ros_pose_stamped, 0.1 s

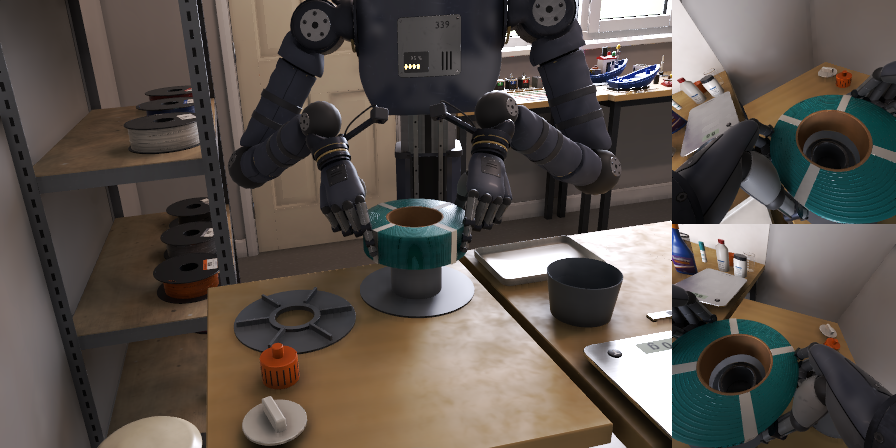R 429 -106 107, -3 35 -94, 100 7 0, 71, tips 14 -12 122, 15 105 124, 6 43 74, -10 40 66, -22 39 59. L 416 41 107, 4 -35 -94, -99 -12 0, 71, tips 14 13 122, 15 -102 125, 6 -43 75, -10 -40 66, -22 -39 59. Base. Camera 1360 -28 502, -92 -14 -37, -12 99 -6
right_pose: {position: {x: 0.4294, y: -0.1056, z: 0.1074}, orientation: {x: -0.670, y: -0.721, z: -0.119, w: 0.129}}
right_gripper: {position: 0.0714}
right_thumb: {thumb_x: 0.0138, thumb_y: -0.0121, thumb_z: 0.1215}
right_index: {index_x: 0.0151, index_y: 0.1051, index_z: 0.1237}
right_middle: {middle_x: 0.0056, middle_y: 0.0435, middle_z: 0.0739}
right_ring: {ring_x: -0.0098, ring_y: 0.0400, ring_z: 0.0661}
right_little: {little_x: -0.0216, little_y: 0.0386, little_z: 0.0594}
left_pose: {position: {x: 0.4158, y: 0.0407, z: 0.1071}, orientation: {x: 0.736, y: -0.653, z: 0.132, w: 0.119}}
left_gripper: {position: 0.0706}
left_thumb: {thumb_x: 0.0140, thumb_y: 0.0130, thumb_z: 0.1218}
left_index: {index_x: 0.0154, index_y: -0.1020, index_z: 0.1248}
left_middle: {middle_x: 0.0062, middle_y: -0.0432, middle_z: 0.0745}
left_ring: {ring_x: -0.0098, ring_y: -0.0401, ring_z: 0.0660}
left_little: {little_x: -0.0216, little_y: -0.0386, little_z: 0.0594}
base: {forward: 0.0000, left: 0.0000, turn_left: 0.000}

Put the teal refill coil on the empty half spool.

right_pose: {position: {x: 0.4227, y: -0.0928, z: 0.0980}, orientation: {x: -0.663, y: -0.728, z: -0.118, w: 0.129}}
right_gripper: {position: 0.0561}
right_thumb: {thumb_x: 0.0182, thumb_y: -0.0081, thumb_z: 0.1225}
right_index: {index_x: 0.0175, index_y: 0.1022, index_z: 0.1249}
right_middle: {middle_x: 0.0057, middle_y: 0.0432, middle_z: 0.0752}
right_ring: {ring_x: -0.0098, ring_y: 0.0400, ring_z: 0.0660}
right_little: {little_x: -0.0214, little_y: 0.0386, little_z: 0.0600}
left_pose: {position: {x: 0.4109, y: 0.0299, z: 0.0978}, orientation: {x: 0.729, y: -0.662, z: 0.129, w: 0.119}}
left_gripper: {position: 0.0554}
left_thumb: {thumb_x: 0.0184, thumb_y: 0.0086, thumb_z: 0.1229}
left_index: {index_x: 0.0178, index_y: -0.0909, index_z: 0.1278}
left_middle: {middle_x: 0.0057, middle_y: -0.0430, middle_z: 0.0752}
left_ring: {ring_x: -0.0098, ring_y: -0.0402, ring_z: 0.0659}
left_little: {little_x: -0.0214, little_y: -0.0386, little_z: 0.0600}
base: {forward: -0.0001, left: 0.0000, turn_left: 0.000}
